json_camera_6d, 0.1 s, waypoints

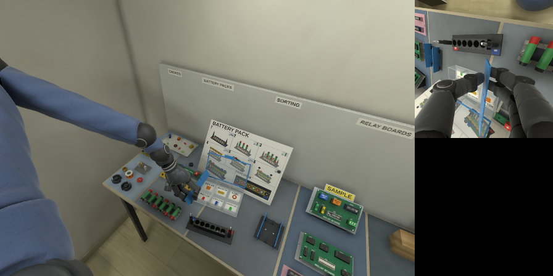R -64 260 840, 45 78 43, -82 18 54, 0, tips 0 -9 174, 15 11 176, -15 10 177. Base. Camera 845, 1 -76 -65
{"arm": {"position": [-0.064, 0.260, 0.840], "rotation": [-0.344, 0.595, -0.726, -0.825, 0.179, 0.537], "gripper": 0.000, "thumb": [0.000, -0.009, 0.174], "index": [0.015, 0.011, 0.176], "middle": [-0.015, 0.010, 0.177]}, "base": [0.000, 0.000, 0.000]}

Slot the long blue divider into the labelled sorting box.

{"arm": {"position": [-0.035, 0.264, 0.828], "rotation": [-0.186, 0.595, -0.782, -0.914, 0.186, 0.359], "gripper": 0.000, "thumb": [0.000, 0.004, 0.168], "index": [0.015, 0.001, 0.172], "middle": [-0.015, 0.000, 0.172]}, "base": [0.000, 0.000, -0.001]}
